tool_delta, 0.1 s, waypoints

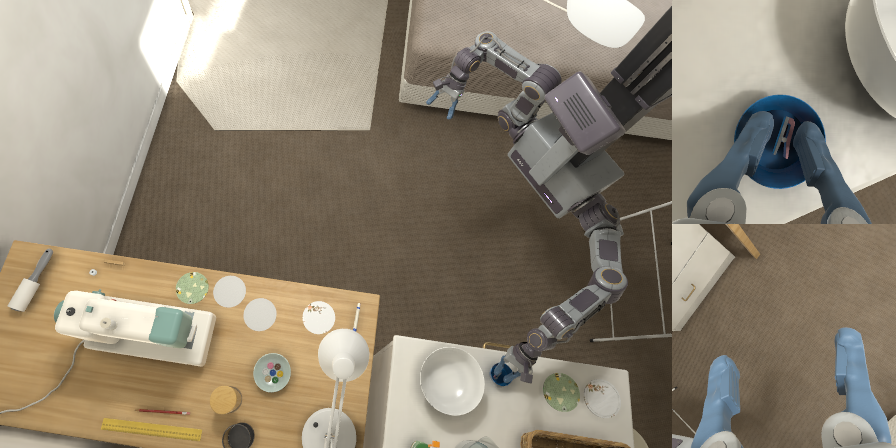R 389 1284 907, -30 87 -38, -72 5 69, 72. L 547 1431 62, -39 78 -49, -79 0 62, 17. Base. Camera 1570, 3 93 35, 100 -3 0

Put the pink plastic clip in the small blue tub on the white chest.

R499500500 L511500461501500500540 B500500500
